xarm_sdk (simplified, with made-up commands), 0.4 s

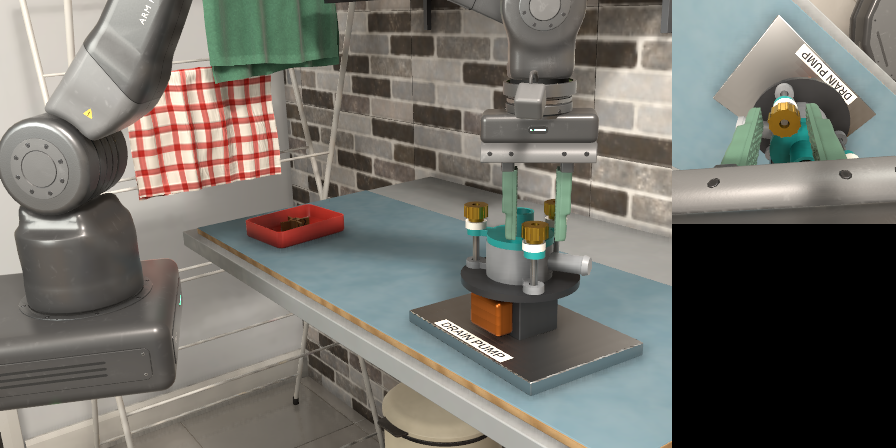R 567 -243 164, -1 0 -100, -92 40 0, 38. Camera 257 -953 408, 13 95 -29, 99 -16 -6
arm.set_servo_cartesian([566.9, -243.0, 163.8, 179.7, -0.1, -113.5])
arm.set_gripper_position(294)

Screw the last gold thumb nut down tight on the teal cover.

arm.set_servo_cartesian([562.5, -231.0, 187.7, 180.1, 0.0, -106.4])
